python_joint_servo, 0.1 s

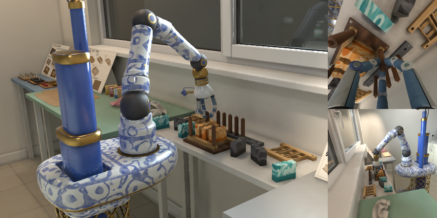R joints -49 27 -39 113 21 40 -10, 493 112 104, 13 -3 -99, 98 14 13, 11, tips 0 -12 145, 11 7 146, -13 8 146. Torso joints 457. Base. Camera -615 -1195 627, 53 80 -27, 82 -57 -5
arm.servo_j([-0.850, 0.473, -0.689, 1.964, 0.372, 0.706, -0.174])
arm.gripper.move(0.011)
arm.move_thumb(0.000, -0.012, 0.145)
arm.move_index(0.011, 0.007, 0.146)
arm.move_middle(-0.013, 0.008, 0.146)
torso.move(0.457)
base.move(0.000, 0.000, 0.000)

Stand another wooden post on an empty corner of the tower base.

arm.servo_j([-0.849, 0.476, -0.687, 1.964, 0.374, 0.703, -0.175])
arm.gripper.move(0.014)
arm.move_thumb(0.000, -0.015, 0.146)
arm.move_index(0.013, 0.008, 0.146)
arm.move_middle(-0.015, 0.009, 0.146)
